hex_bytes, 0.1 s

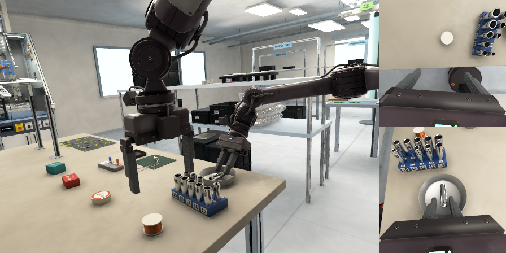R 87 303 751, -50 77 -40, -62 0 78, 30. L -62 168 412, 0 100 0, 78 0 63, 110. Camera 1133, -2 19 98, 100 8 0

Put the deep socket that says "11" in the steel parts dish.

87F7FA72A800800800B90800800800800800800000
